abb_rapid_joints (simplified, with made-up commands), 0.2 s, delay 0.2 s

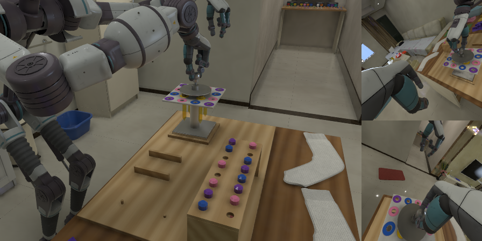R joints 108 19 -70 95 82 -71 -1, 705 174 251, -2 -1 -100, 28 96 -1, 12, tips 21 34 153, 23 78 155, 9 55 79. L joints 84 78 -32 105 90 -77 -2, 672 483 347, 1 0 -100, -91 42 -1, 17, tips 22 -32 153, 23 -85 155, 9 -54 93. Torso joints 411. Base. Camera 1095 -751 571, -39 80 -45, 90 44 -1
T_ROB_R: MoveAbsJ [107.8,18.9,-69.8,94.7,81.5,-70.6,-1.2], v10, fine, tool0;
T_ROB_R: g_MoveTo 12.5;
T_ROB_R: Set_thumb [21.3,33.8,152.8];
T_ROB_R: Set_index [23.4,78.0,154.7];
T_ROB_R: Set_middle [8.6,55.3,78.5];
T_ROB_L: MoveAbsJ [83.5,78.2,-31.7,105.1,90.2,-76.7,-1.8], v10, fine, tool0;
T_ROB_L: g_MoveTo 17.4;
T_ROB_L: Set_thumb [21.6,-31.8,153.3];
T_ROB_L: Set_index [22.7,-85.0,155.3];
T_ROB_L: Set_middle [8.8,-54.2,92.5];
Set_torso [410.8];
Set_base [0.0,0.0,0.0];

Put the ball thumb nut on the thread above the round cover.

T_ROB_R: MoveAbsJ [107.6,19.2,-69.8,94.8,81.4,-70.6,-1.3], v20, fine, tool0;
T_ROB_R: g_MoveTo 0.0;
T_ROB_R: Set_thumb [24.0,54.5,146.9];
T_ROB_R: Set_index [26.4,58.8,147.7];
T_ROB_R: Set_middle [8.6,54.9,79.1];
T_ROB_L: g_MoveTo 16.8;
T_ROB_L: Set_thumb [21.7,-31.9,153.3];
T_ROB_L: Set_index [22.7,-84.9,155.2];
T_ROB_L: Set_middle [8.8,-54.3,92.7];
Set_base [0.1,0.1,0.0];
